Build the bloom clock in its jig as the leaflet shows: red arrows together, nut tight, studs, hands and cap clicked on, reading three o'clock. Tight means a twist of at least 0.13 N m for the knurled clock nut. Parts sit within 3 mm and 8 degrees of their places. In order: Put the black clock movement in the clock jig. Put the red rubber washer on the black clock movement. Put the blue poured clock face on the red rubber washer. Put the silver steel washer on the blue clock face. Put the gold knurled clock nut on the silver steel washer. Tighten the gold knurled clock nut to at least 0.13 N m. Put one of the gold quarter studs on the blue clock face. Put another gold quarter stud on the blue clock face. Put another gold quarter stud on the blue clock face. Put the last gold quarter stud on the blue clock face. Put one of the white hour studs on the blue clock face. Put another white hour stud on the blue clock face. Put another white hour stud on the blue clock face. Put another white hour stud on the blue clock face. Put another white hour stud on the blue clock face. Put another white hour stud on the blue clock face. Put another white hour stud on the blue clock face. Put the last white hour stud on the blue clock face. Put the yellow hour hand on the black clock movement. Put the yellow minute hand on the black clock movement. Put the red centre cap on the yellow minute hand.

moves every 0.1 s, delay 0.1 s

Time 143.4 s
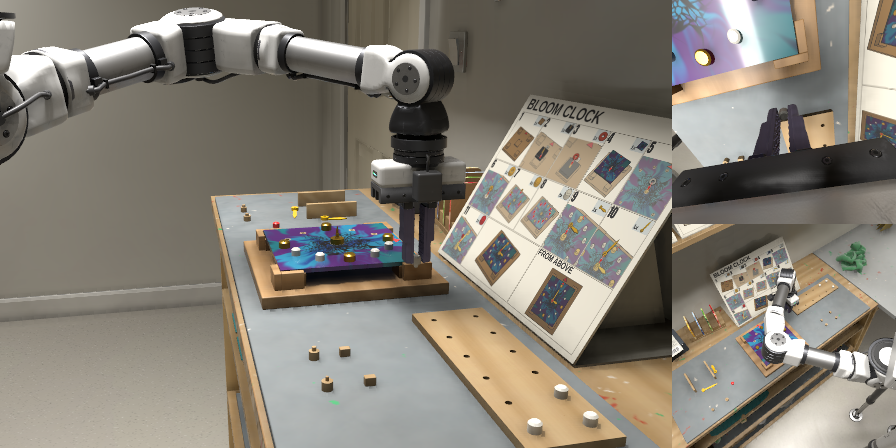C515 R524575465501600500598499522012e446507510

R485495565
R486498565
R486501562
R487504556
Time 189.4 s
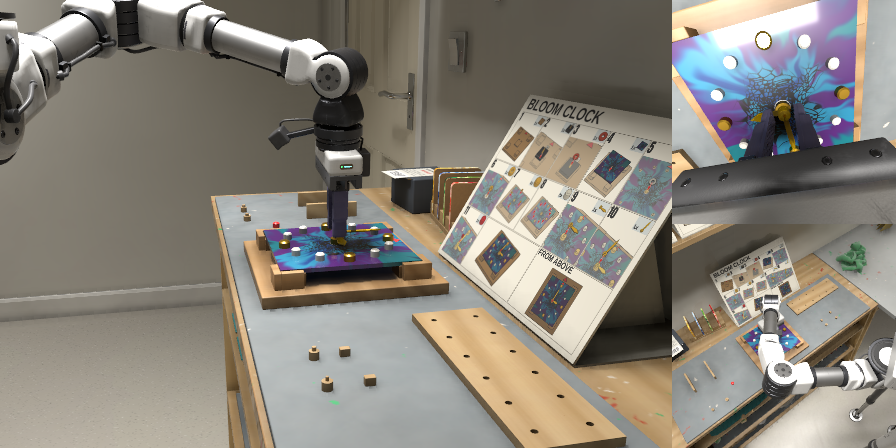C515 R499575497499600510480490597025e417496519

R494488514e487501503
R487491528499500500500
R479498544498500500500
R474507555497500500500
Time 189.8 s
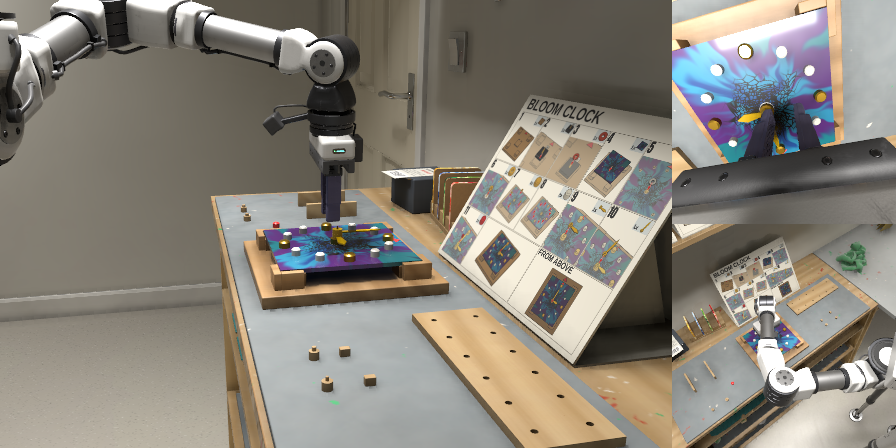C515 R496571504499600509480491597031e412497520

R472512561497499500500
R472512562497499500500
R472511562497500499500
R471511561498500499500
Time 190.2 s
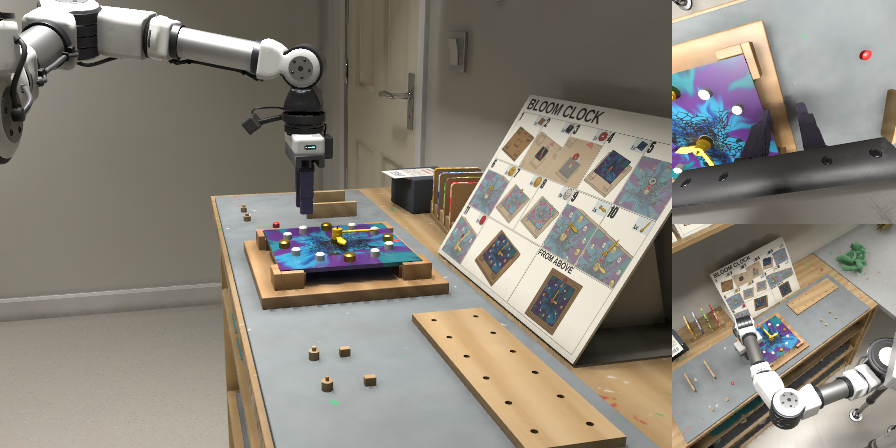C515 R484575530499600504479496598031e397502523

R472511559498500500500
R476510553498500500500
R482507540
R488505525
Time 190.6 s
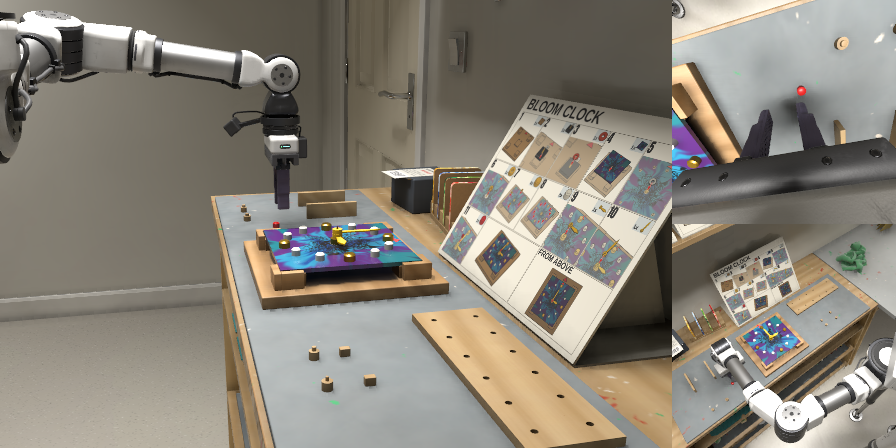C515 R473580553500600500479500598031e389508524

R495502511500500500500
R499501503
hold
hold
R500510499500499500493
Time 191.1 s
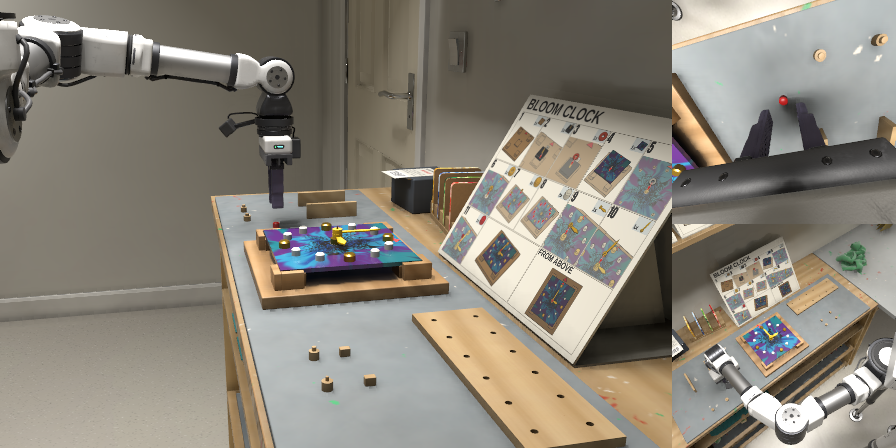C515 R471581557500600500479500598031e388509524

R499520499
R499524500
R500520500
R500513500
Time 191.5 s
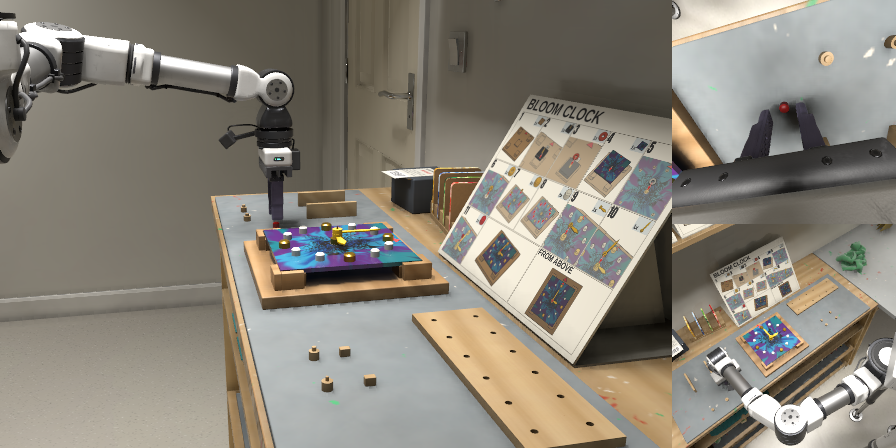C515 R471587557500600500478500598025e388512525

R500506500500500500476
hold
hold
hold
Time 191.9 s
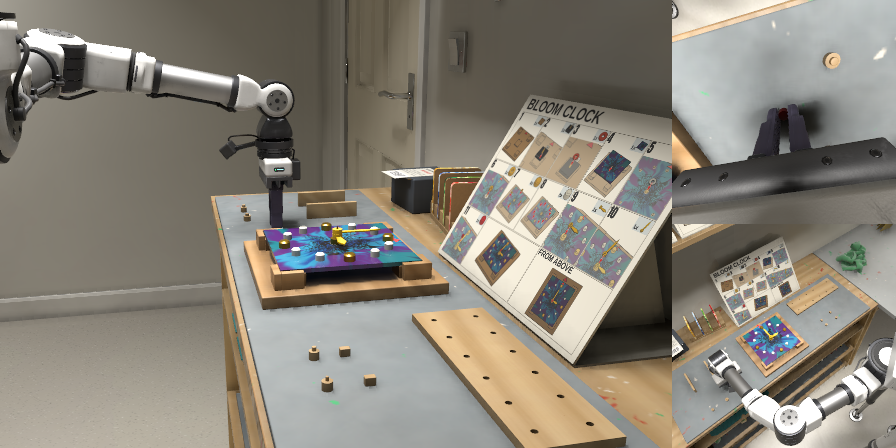C515 R471591557500600500478500598012e389514525

R500498500
R500494500
R500488499
R504483492
R509480481
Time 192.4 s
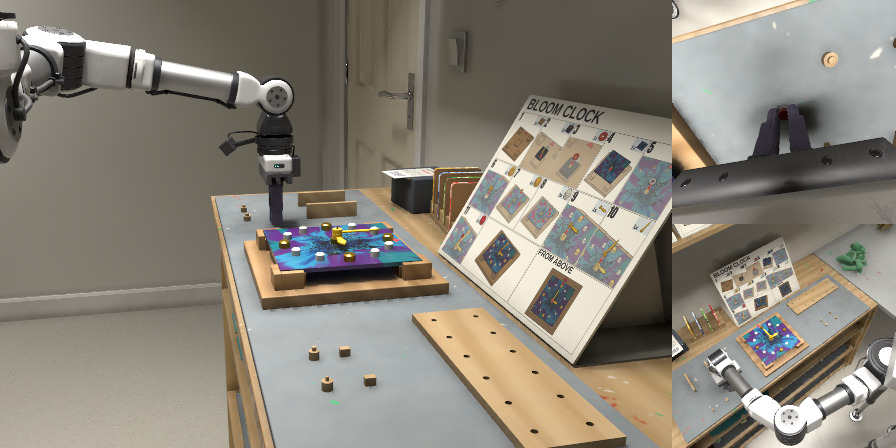C515 R471588557500600500478500598012e388513525

R515482467
R521484456
R524486449
R525486447
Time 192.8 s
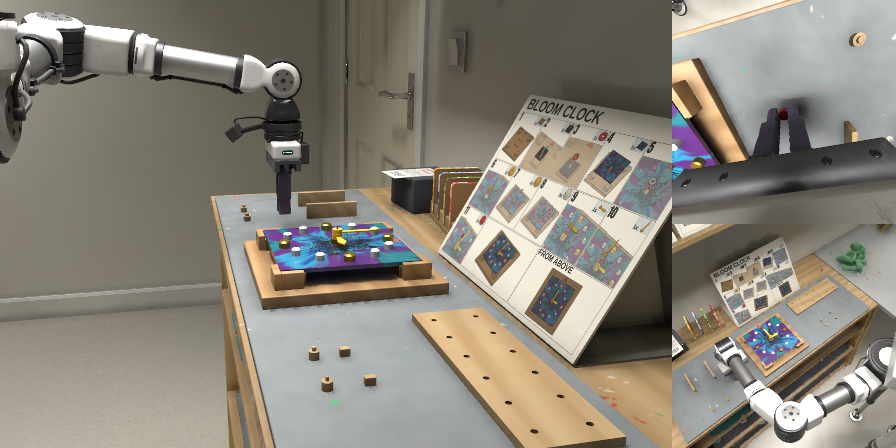C515 R477581545500600500478500598012e390508524

R525486446
R526486446
R525487446
R525487447
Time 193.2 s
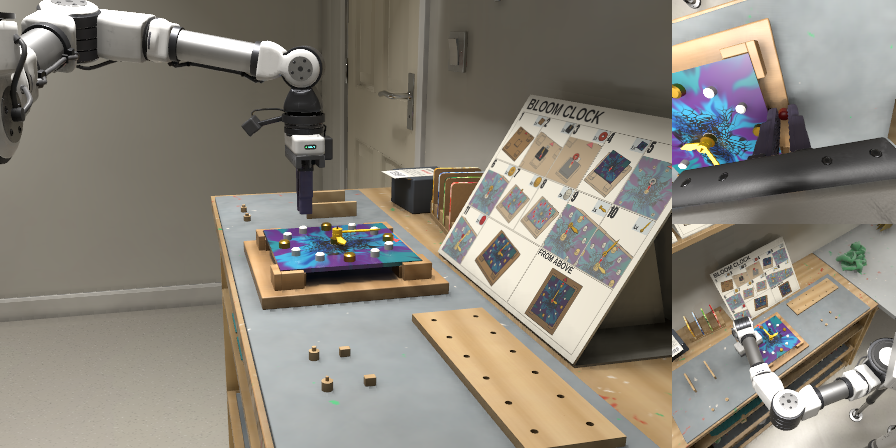C515 R487575523500600500478500598012e398502523

R523489450
R521493456
R515497468
R510501480
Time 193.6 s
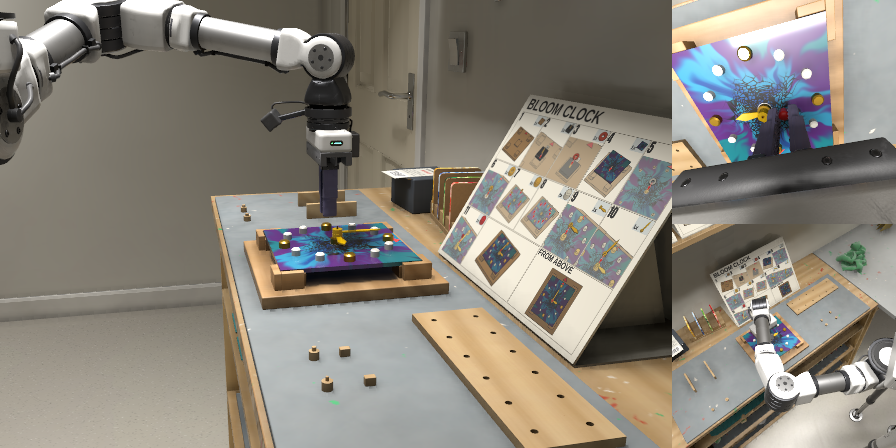C515 R497570502500600500478500598012e410498521

R504502491
hold
R500500500
hold
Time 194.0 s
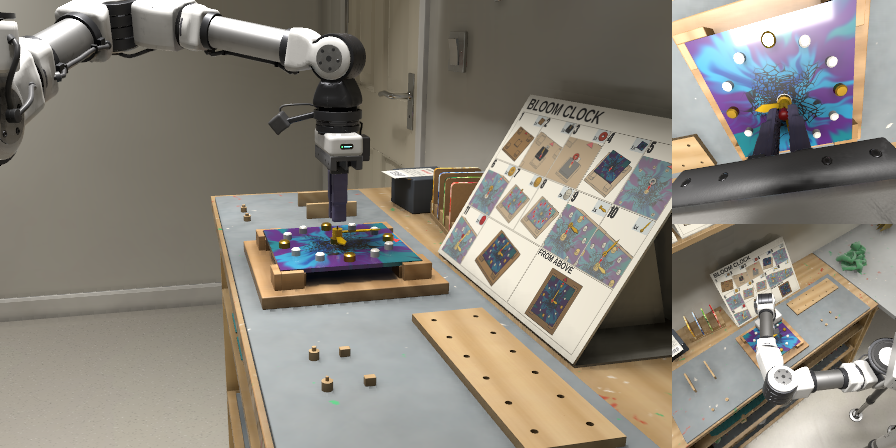C515 R499571496500600500478500598012e413498520

hold
R500502500
R500504501
R500505501
R501505500
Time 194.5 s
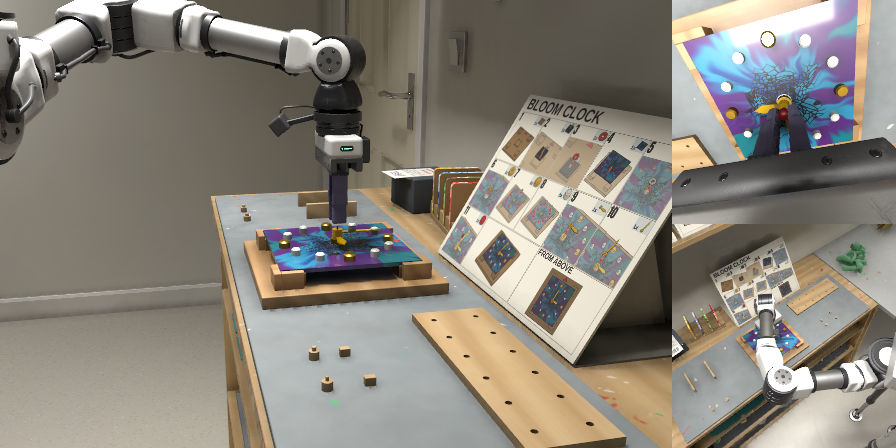C515 R499572497500600500478500598012e414499520

R500505500500504500500
R500503500501512500500
R500501500501517500500
R500501500500519500500
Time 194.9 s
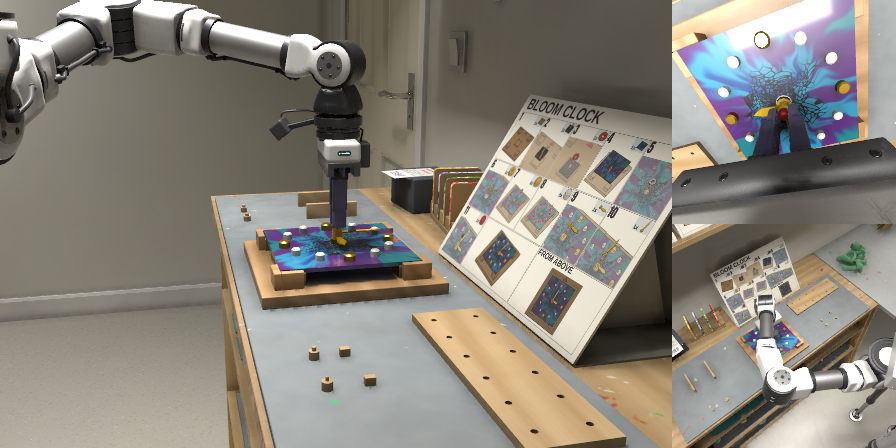C515 R499573497500600501489499599012e414500521

R500502500499519500500
R500502500500520500500
R500503500500515500500
R500505500500508500500
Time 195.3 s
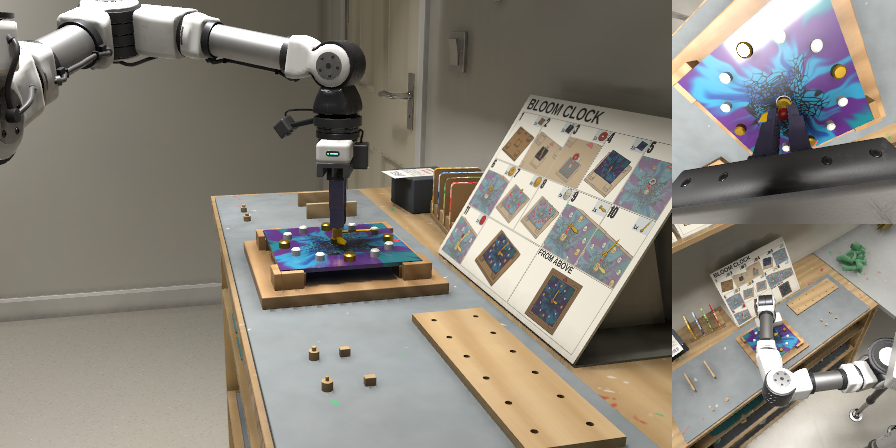C515 R499573497500600500516499599012e414501521

R500506500
R500507500
R501501500500500500500
R501500500
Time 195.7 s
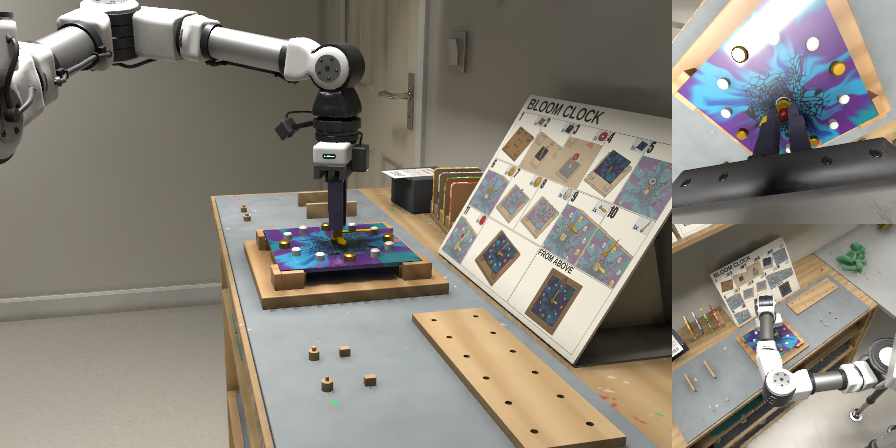C515 R499574497501600501520499598012e414502521

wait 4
R501500500500500500514
R501500500500499500511
hold
hold
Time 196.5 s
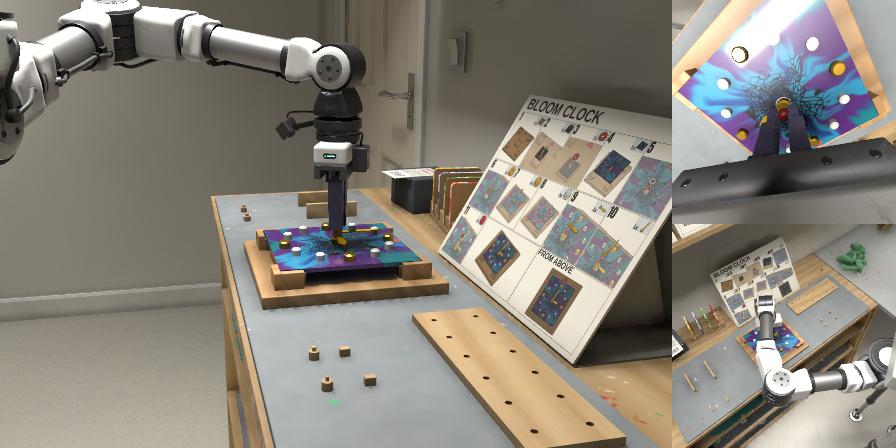C515 R499574497500600500520500598012e414502521

R500500500
hold
hold
R500496500
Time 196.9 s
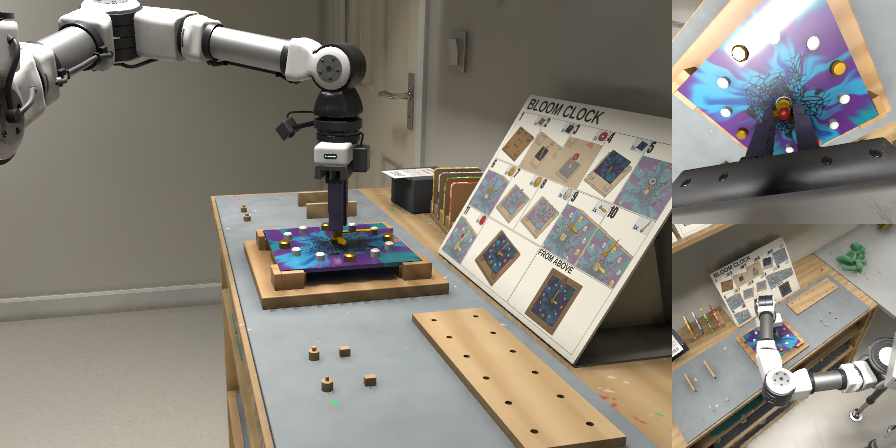C515 R499574496500600500520500598023e414502521

R500491500500500500540
R499479500500500500540
R497467500500500500540
R492458498500500500540
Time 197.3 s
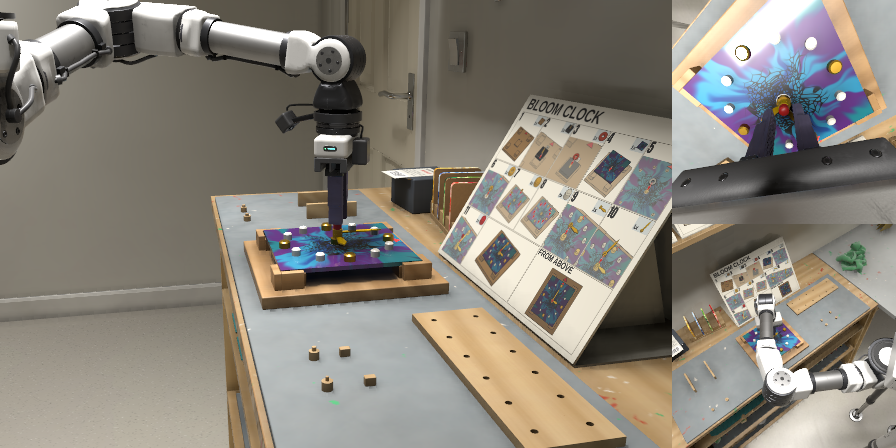C515 R499570497500600500519499598023e413500521

R485455496500500500540e485490499
R482462495500500501540e484499502
R485474497499500501540
R491486498499500501530
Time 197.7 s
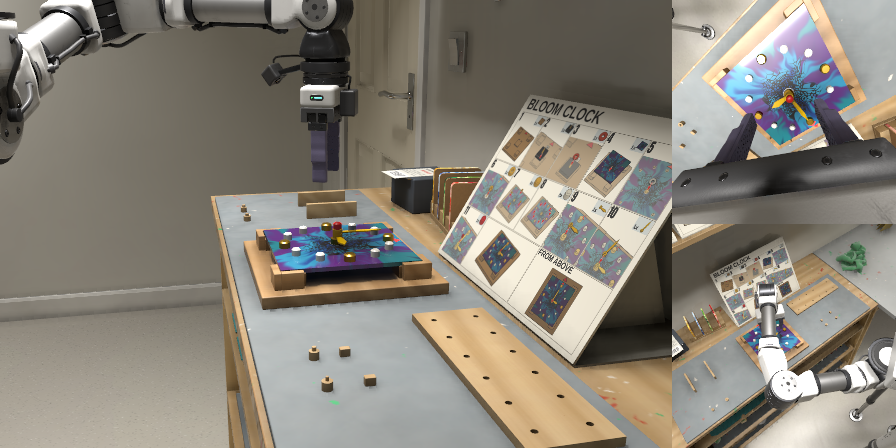C515 R494552495501600501519499598080e408495520

R497494499500500500500
hold
hold
hold
